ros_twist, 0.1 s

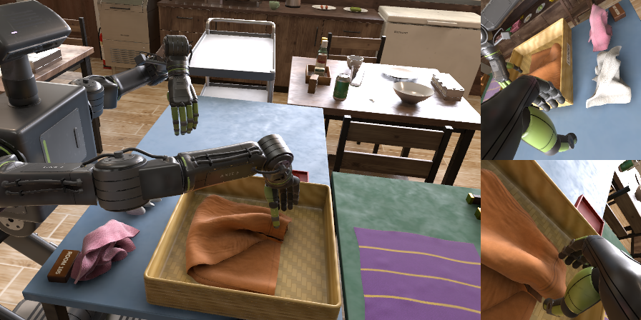R 630 4 70, 18 -16 -97, 4 99 -16, 68, tips 15 6 124, 21 91 125, 4 88 125, -12 88 122, -27 89 109. L 315 219 169, 0 1 -100, -41 91 1, 52, tips 15 -14 124, 21 -80 125, 4 -80 125, -12 -81 122, -28 -83 109. Base. Camera 625 -737 667, -11 85 -52, 99 16 5

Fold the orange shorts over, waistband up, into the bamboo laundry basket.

right_twist: {linear: {x: -0.024, y: -0.007, z: 0.099}, angular: {x: 0.18, y: 0.08, z: -0.03}}
right_gripper: {position: 0.072}
right_thumb: {thumb_x: 0.000, thumb_y: 0.000, thumb_z: 0.000}
right_index: {index_x: 0.000, index_y: 0.000, index_z: 0.000}
right_middle: {middle_x: 0.000, middle_y: 0.000, middle_z: 0.000}
right_ring: {ring_x: 0.000, ring_y: 0.000, ring_z: 0.000}
right_little: {little_x: 0.000, little_y: 0.000, little_z: 0.000}
left_twist: {linear: {x: 0.000, y: 0.000, z: 0.000}, angular: {x: 0.00, y: 0.00, z: 0.00}}
left_gripper: {position: 0.052}
left_thumb: {thumb_x: 0.000, thumb_y: 0.000, thumb_z: 0.000}
left_index: {index_x: 0.000, index_y: 0.000, index_z: 0.000}
left_middle: {middle_x: 0.000, middle_y: 0.000, middle_z: 0.000}
left_ring: {ring_x: 0.000, ring_y: 0.000, ring_z: 0.000}
left_little: {little_x: 0.000, little_y: 0.000, little_z: 0.000}
cmd_vel: {linear: {x: 0.000, y: 0.000}, angular: {z: 0.00}}
